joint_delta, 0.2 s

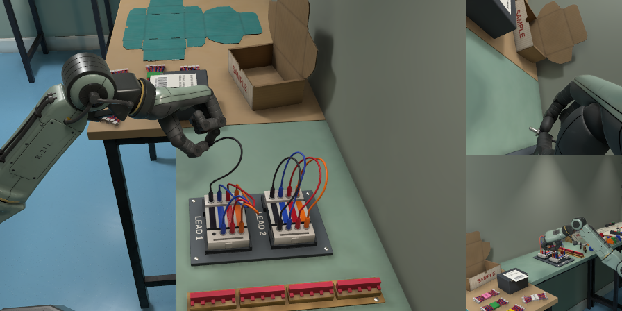R joints -15 -3 137 4 -77 -43, 541 131 113, 51 -22 -83, 62 76 18, 0, tips 23 45 128, 26 65 131, 8 54 76, -13 52 67. Torso joints 557. Base. Camera 516 -525 633, 8 77 -64, 100 -9 1

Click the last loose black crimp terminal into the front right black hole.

R594447529630521341501t501508496i501492495m500500500r500500500 B500500500
